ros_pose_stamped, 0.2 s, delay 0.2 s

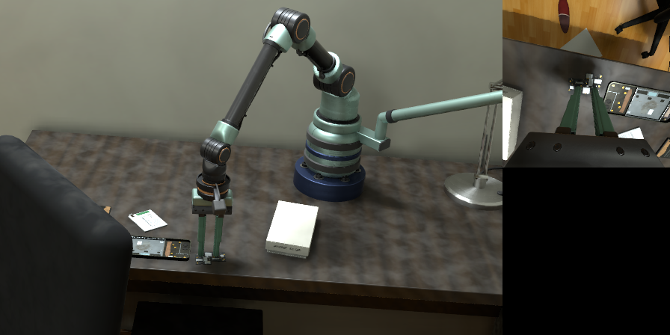R 449 50 13, 0 0 -100, 78 -63 0, 20. Camera 1483 1115 990, -65 -60 -46, -71 70 8
pose: {position: {x: 0.4485, y: 0.0504, z: 0.0130}, orientation: {x: 0.903, y: 0.429, z: 0.001, w: 0.000}}
gripper: {position: 0.0200}

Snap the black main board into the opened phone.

pose: {position: {x: 0.4485, y: 0.0504, z: 0.0120}, orientation: {x: 0.903, y: 0.429, z: 0.001, w: 0.000}}
gripper: {position: 0.0090}
